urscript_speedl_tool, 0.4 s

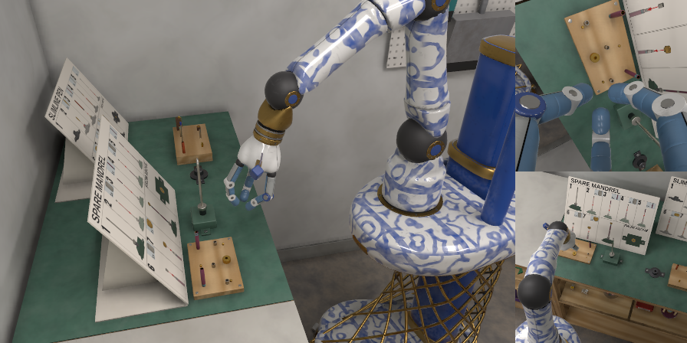R -40 608 792, -33 94 -11, -76 -20 61, 18, tips 0 -18 146, 14 8 146, -14 8 146. Camera 797, -1 56 83, 100 2 0

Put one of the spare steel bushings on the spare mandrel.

speedl(in_tool([0.075, -0.059, 0.004, -0.05, 0.12, -0.08]), a=5)
rq_move(224)
set_thumb([0.000, 0.000, 0.000])
set_index([0.000, 0.000, 0.000])
set_middle([0.000, 0.000, 0.000])
